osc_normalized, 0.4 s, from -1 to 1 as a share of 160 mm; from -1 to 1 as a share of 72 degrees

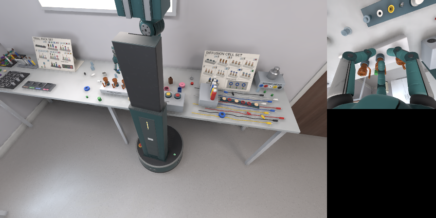R 205 367 152, -9 2 -100, -76 -65 6, 31, tips 0 -24 152, 20 12 152, -20 12 152. Base. Camera -715 -316 986, 58 20 -79, 29 -96 -3

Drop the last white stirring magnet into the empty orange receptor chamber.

[0.401, -0.167, -0.066, -0.020, -0.023, -0.227, 0.59, 0.000, 0.000, 0.000, 0.000, 0.000, 0.000, 0.000, 0.000, 0.000, 0.000, 0.000, 0.000]
